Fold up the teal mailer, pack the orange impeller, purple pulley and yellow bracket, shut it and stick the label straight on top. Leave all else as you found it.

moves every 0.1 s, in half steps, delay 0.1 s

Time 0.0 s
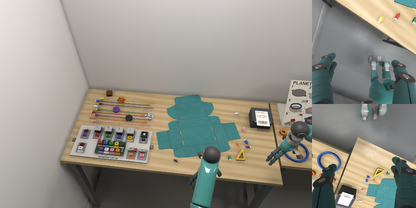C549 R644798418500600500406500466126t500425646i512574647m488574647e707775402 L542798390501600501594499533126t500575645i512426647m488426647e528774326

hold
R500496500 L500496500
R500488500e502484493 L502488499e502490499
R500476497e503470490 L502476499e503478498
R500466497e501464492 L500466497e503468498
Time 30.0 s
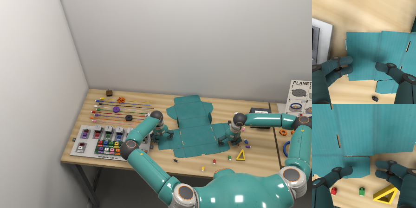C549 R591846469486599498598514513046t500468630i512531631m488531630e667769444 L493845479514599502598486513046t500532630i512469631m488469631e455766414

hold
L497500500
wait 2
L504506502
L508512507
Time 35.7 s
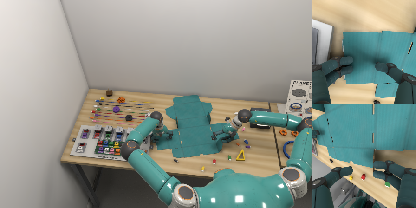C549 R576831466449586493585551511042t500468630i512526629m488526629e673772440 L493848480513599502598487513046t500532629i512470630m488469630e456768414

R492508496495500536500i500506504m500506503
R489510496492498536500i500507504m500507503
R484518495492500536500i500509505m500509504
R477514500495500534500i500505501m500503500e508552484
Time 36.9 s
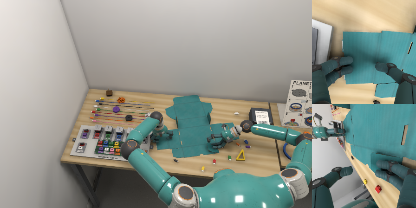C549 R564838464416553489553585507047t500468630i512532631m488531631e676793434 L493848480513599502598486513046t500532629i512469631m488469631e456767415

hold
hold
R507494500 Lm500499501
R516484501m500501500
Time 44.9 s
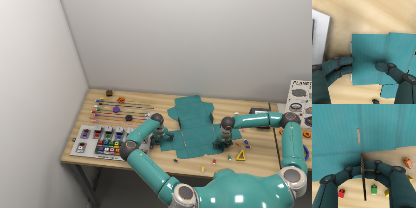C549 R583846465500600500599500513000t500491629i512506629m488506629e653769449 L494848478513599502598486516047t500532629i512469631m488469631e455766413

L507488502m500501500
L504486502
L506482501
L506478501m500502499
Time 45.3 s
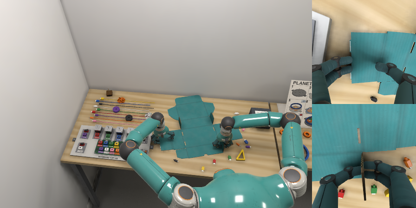C549 R583846465500600500599500513000t500491629i512506629m488506629e653769449 L495846478514599502598486516047t500532630i512468631m488468632e455766413

L511474502
Rt500510492i500495499m500495499 L515470504i500502499m500503498
L520468503
L521472502i500500499m500506498
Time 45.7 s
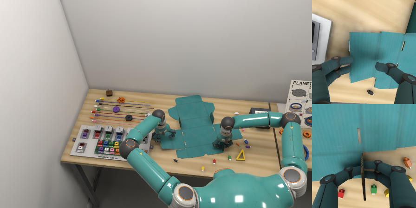C549 R583846465500600500599500513000t500491629i512506630m488506630e653768449 L498839478514599503598486516048t500532630i512469631m488465631e455762413

L517484502
Lm500508498
Lm500501500
Lm500498501
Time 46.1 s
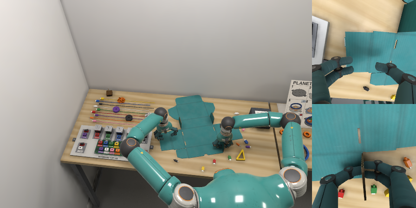C549 R583846465500600500599500513000t500491629i512506630m488506630e653768449 L500837478514599502598486516045t500532629i512469630m488471630e456761414

hold
hold
R500504500t500514489i500491496m500491496 L486508501
R500506500t500515488i500490495m500490495 L474516502500502500500
Rt500516487 L471522502
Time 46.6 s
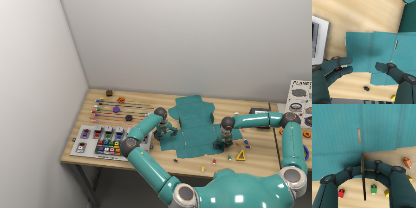C549 R583846465500600500599500513000t500491629i512506630m488506630e653768449 L498838478514599502598486516046t500532629i512469630m488469631e455762413

R500508500i500489495m500489495 L477526502
R500510500 L486530501
R500512500 L494530499
L497520500
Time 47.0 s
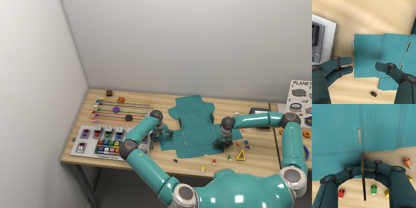C549 R583847465500600500599500513000t500491629i512506630m488506630e653769449 L494844479514599502598486515046t500532629i512469630m488469631e455766413

hold
hold
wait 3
L500498503
hold
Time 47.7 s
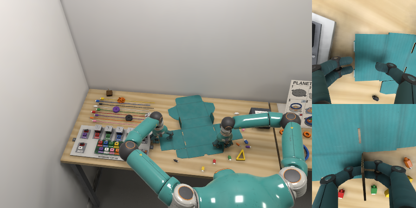C549 R583847465500600500599500513000t500491628i512506630m488506630e653769449 L493845478514599502598486515046t500532629i512469630m488469631e455766413

hold
hold
L501508502
L500514500
L498514501
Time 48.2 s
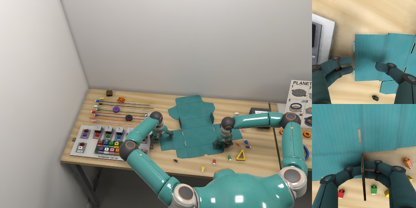C549 R583847465500600500599500513000t500491628i512506630m488506630e653769449 L493846478514599502598486515046t500532629i512469630m488469631e455767413

L498512501
L500510500
L500508500
L501506502
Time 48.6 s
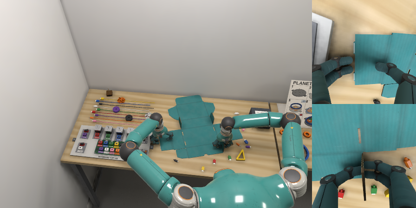C549 R583847465500600500599500513000t500491628i512506630m488506630e653769449 L493848478514599502598486515046t500532629i512469630m488469631e455768413

hold
L504504502i500500501
L507504502
L508504501
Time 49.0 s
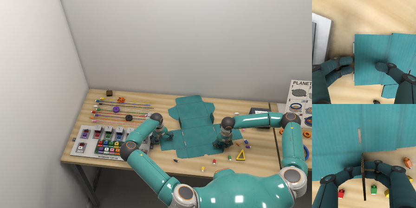C549 R583847465500600500599500513000t500491628i512506630m488506630e653769449 L494849479514599502598486515046t500532629i512469630m488469630e455768414

L508504501
L508504501
L508504501
L508504501m500500501e506494505
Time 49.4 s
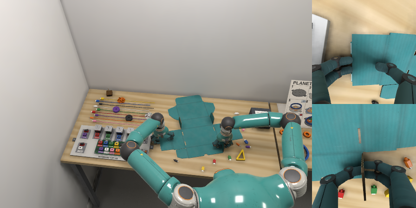C549 R583847465500600500599500513000t500491628i512506630m488506630e653769449 L495849479513599503598486515047t500532629i512469630m488468630e456768414

Le505494506
Li500501501
hold
L506504501
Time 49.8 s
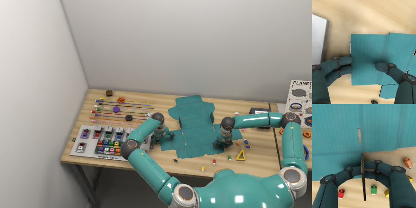C549 R583847465500600500599500513000t500491628i512506630m488506630e653769449 L495848479513599502598487515048t500532630i512468631m488468631e456767415

Li500502501m500502501
hold
L506498501
L507492502i500503500m500503500
L507488502
L507486502
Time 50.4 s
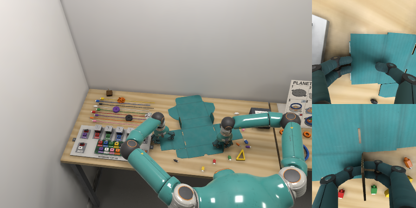C549 R583847465500600500599500513000t500491628i512506630m488506630e653769449 L495847479514599502598486515048t500532630i512468632m488467632e456766415

L508482501i500504499m500504499
L511476502
L515472504m500505498
L520470503i500505498
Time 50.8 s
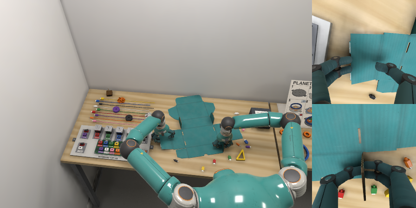C549 R583847465500600500599500513000t500491628i512506630m488506630e653769449 L496842479513599502598486515048t500532630i512467632m488467632e456764414

L525470503
L527472502m500506498
L521484502i500505498
Lm500505498
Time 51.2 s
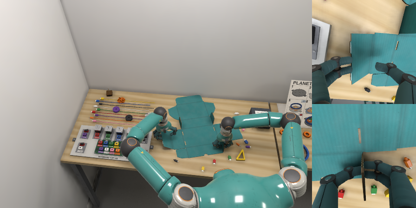C549 R583847465500600500599500513000t500491628i512506630m488506630e653769449 L499837480513599503598486515047t500532630i512468631m488468631e457761415

hold
Li500504499m500505499
hold
L514498502i500504500
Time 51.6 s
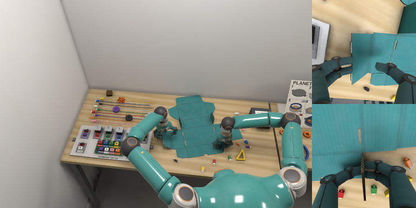C549 R583847465500600500599500513000t500491628i512506630m488506630e653769449 L499836480513599502598486515046t500532629i512469630m488469630e457761415

L525488503500502493500
L534480505502502483500m500504500
L534480505503500475500
L528486504503500468500i500503501
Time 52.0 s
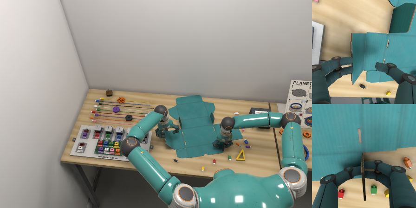C549 R583847465500600500599500513000t500491628i512506630m488506630e653769449 L505832480523597504596476514044t500532629i512471629m488471629e456761414

L520490503504500462500i500501501m500502501
L513492500505500461500
L508494501505500461500i500498502m500499502
L507496502504500459500m500498502
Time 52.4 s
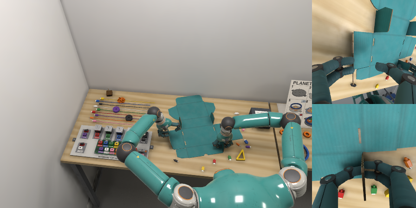C549 R583847465500600500599500513000t500491628i512506630m488506630e653769449 L508829481549587508586451512043t500532629i512473630m488473630e451766409

L506500501504500459500i500497502
L508504501505500461500i500497502m500497502
L512508503505500461500i500496502m500496502
L518514504504500462500i500495502m500495502
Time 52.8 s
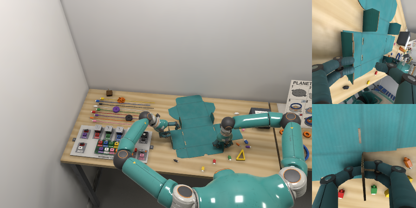C549 R583847465500600500599500513000t500491628i512506630m488506630e653769449 L510828481571569511569428510042t500532630i512473630m488473630e447775405

L525520503503500468500i500494502m500494502
L524514505502500476500i500498500
L512508503502498489500i500500499m500497500
Lm500498500
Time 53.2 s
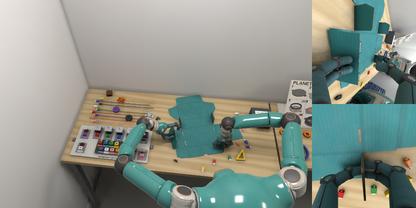C549 R583847465500600500599500513000t500491628i512506630m488506630e653769449 L514830482582556512556417508047t500532630i512468631m488468631e448782404

hold
hold
R500510500 L490500500497502512500m500501500
R500506500 L480496500495502526500e502454509
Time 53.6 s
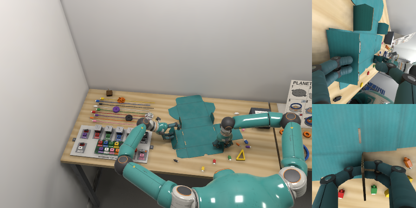C549 R583847465500600500599500513000t500491628i512506630m488506630e653769449 L513830481580559511559420509047t500532630i512469631m488467631e448782404

R500504500 L478494501497502532500
R500502500 L480498500495500534500
L480504497495500534500m500501500
L480506497495500534500i500501500
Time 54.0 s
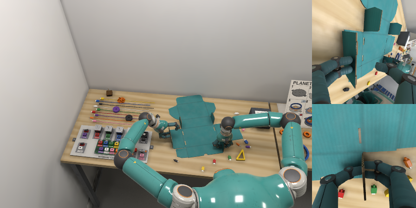C549 R583846465500600500599500513000t500491629i512506630m488506630e653768449 L508830481563577509577437511047t500532630i512469631m488468631e449771406

R497502500 L480510497495500534500
R496502501 L479512498495500534500
R493502500 L470518497495500534500
R490502500500498500500 L468522494496500531500
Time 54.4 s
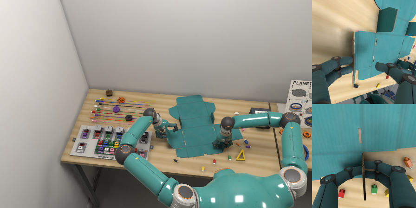C549 R582846465500600500599500513000t500491629i512506630m488506630e652769450 L503833481541591506590458513046t500532630i512469631m488468631e451766409

R486502501 L475518474497500525500
R484502502 L484510452498500517500
R483502500500498500500 L487506442498500514500
R482502499 L487506442498500514500
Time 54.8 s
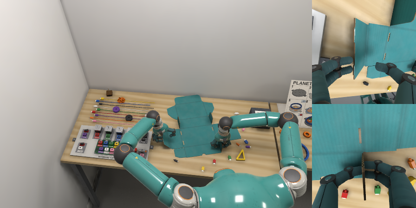C549 R579846465500600500599500514000t500491629i512506630m488506630e649769450 L498835472527596504595472514046t500532630i512469631m488468631e448762405

R481502502500498500500 L487508442496500515500
R482502503500498500500 L489508443496502515500e486478475
R483502500 L500510447497502512500
R484502499500498500500 L514512459497500510500
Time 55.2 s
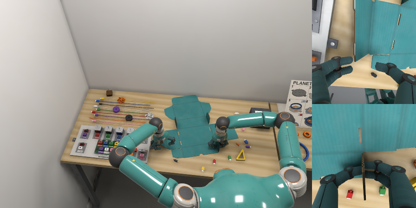C549 R575846465500600500599500515000t500491629i512506630m488506630e646769451 L496837459517599503598483513046t500532630i512469631m488468631e445758400

R488502501 L530516480498500507500
R488502501498498501500 L543514500500500503500
L546514508
R496502501 L540512507
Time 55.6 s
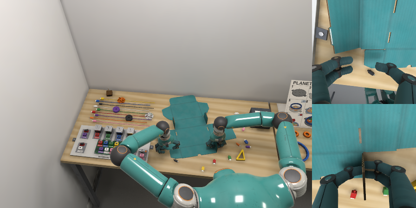C549 R573846465500600500599500516000t500491629i512506630m488506630e644770451 L504840458514599502598486514046t500532630i512469631m488468631e448759404

L524506505
hold
hold
hold
hold
